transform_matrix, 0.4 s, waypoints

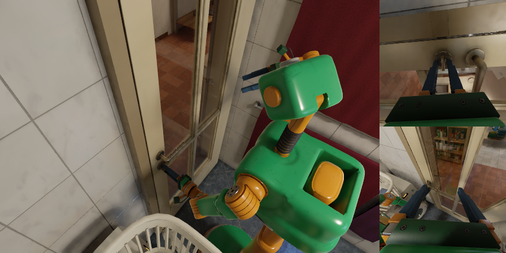R 285 -204 1348, 74 43 -52, 42 -90 -14, 80. L 458 84 912, 100 -8 -6, 6 0 100, 22. Camera 50 474 1894, 38 -53 -76, -79 -61 3
right matrix: 0.528 0.422 0.737 0.285 0.119 -0.896 0.427 -0.204 0.841 -0.138 -0.523 1.348; gripper: 0.080
left matrix: 0.078 0.057 0.995 0.458 0.997 -0.004 -0.078 0.084 -0.001 0.998 -0.057 0.912; gripper: 0.022

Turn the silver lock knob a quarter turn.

right matrix: 0.527 0.422 0.738 0.284 0.120 -0.896 0.427 -0.204 0.842 -0.137 -0.523 1.349
left matrix: 0.078 0.061 0.995 0.458 0.997 -0.004 -0.078 0.084 -0.001 0.998 -0.062 0.912; gripper: 0.000
